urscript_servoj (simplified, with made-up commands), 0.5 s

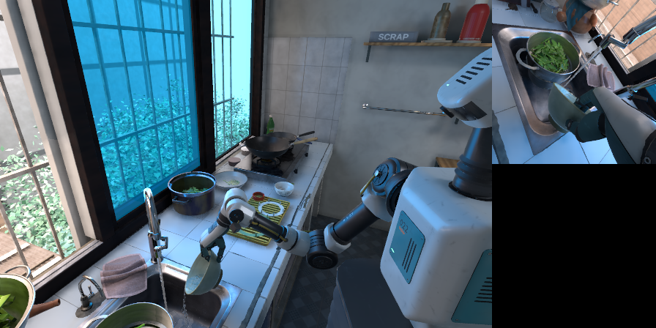R joints 20 14 103 23 -96 -7, 489 -274 153, -18 2 -98, 96 24 -17, 0, tips 19 42 123, 24 56 125, 6 54 124, -10 43 56, -22 42 51. Torso joints 432. Base. Camera 351 407 819, 6 -91 -41, -100 -7 2
servoj([0.3419, 0.2499, 1.8026, 0.4060, -1.6682, -0.1148])
rq_move(255)
set_thumb([0.019, 0.042, 0.123])
set_index([0.024, 0.056, 0.125])
set_middle([0.006, 0.054, 0.124])
set_ring([-0.010, 0.043, 0.056])
set_little([-0.022, 0.042, 0.051])
set_torso([0.432])
set_base([0.000, 0.000, 0.0000])

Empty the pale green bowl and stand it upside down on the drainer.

servoj([0.3368, 0.2548, 1.8019, 0.4685, -1.6611, 0.1264])
set_thumb([0.020, 0.063, 0.113])
set_index([0.022, 0.046, 0.120])
set_middle([0.005, 0.044, 0.118])
set_ring([-0.011, 0.043, 0.056])
set_little([-0.021, 0.041, 0.051])
set_base([0.000, 0.000, -0.0001])
